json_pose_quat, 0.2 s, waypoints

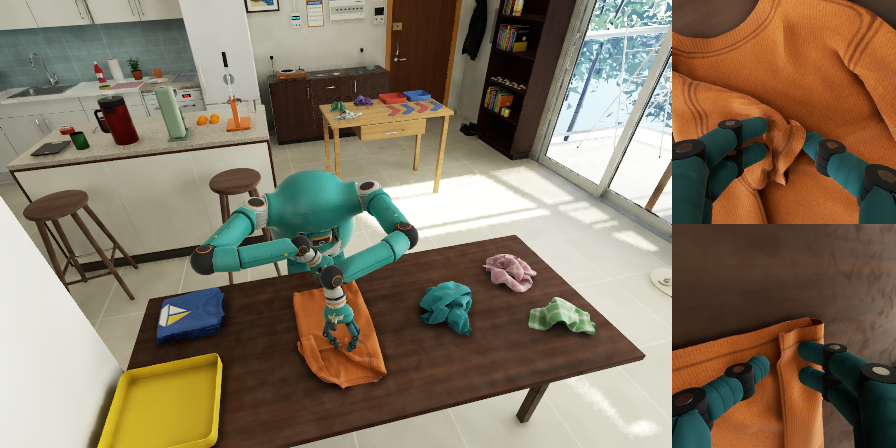R 360 40 42, 0 53 -85, 0 85 53, 22, tips 0 -20 145, 12 19 146, -12 19 146. L 624 -1 35, 31 4 -95, -40 -90 -17, 27, tips 0 23 145, 12 -21 147, -12 -21 147. Base. Camera 1272 -116 959, -81 14 -58, 20 98 -5
{"right": {"position": [0.360, 0.040, 0.042], "rotation": [0.002, 0.001, 0.961, 0.277], "gripper": 0.022, "thumb": [0.000, -0.020, 0.145], "index": [0.012, 0.019, 0.146], "middle": [-0.012, 0.019, 0.146]}, "left": {"position": [0.624, -0.001, 0.035], "rotation": [0.056, -0.964, 0.216, -0.147], "gripper": 0.027, "thumb": [0.000, 0.023, 0.145], "index": [0.012, -0.021, 0.147], "middle": [-0.012, -0.021, 0.147]}, "base": [0.000, 0.000, 0.000]}

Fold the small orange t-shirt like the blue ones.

{"right": {"position": [0.360, 0.026, 0.050], "rotation": [0.003, 0.000, 0.972, 0.233], "thumb": [0.000, -0.021, 0.145]}, "left": {"position": [0.617, -0.016, 0.034], "rotation": [0.052, -0.963, 0.219, -0.149], "thumb": [0.000, 0.022, 0.145], "middle": [-0.012, -0.022, 0.147]}}
